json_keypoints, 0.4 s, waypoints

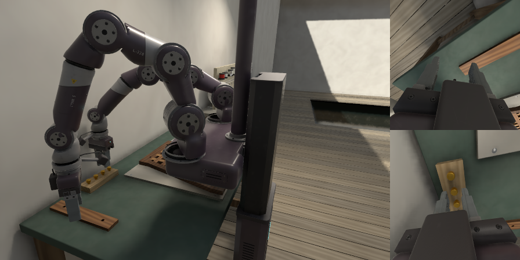R 512 62 81, 0 0 -100, -100 0 0, 28. L 307 385 132, 0 0 -100, 70 -71 0, 63. Base. Camera -216 773 566, 36 -87 -33, -92 -39 1
{"right": {"points": [511.6, 62.1, 201.0, 535.8, 62.0, 81.0, 487.6, 61.9, 80.9]}, "left": {"points": [307.2, 384.8, 252.2, 336.3, 355.5, 132.2, 278.1, 414.1, 132.2]}, "base": [0.0, 0.0, 0.000]}

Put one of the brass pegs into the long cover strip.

{"right": {"points": [514.3, 64.4, 199.1, 538.3, 64.1, 79.1, 490.2, 64.1, 79.2]}, "left": {"points": [310.3, 387.3, 250.3, 339.1, 357.8, 130.3, 281.0, 416.4, 130.3]}}
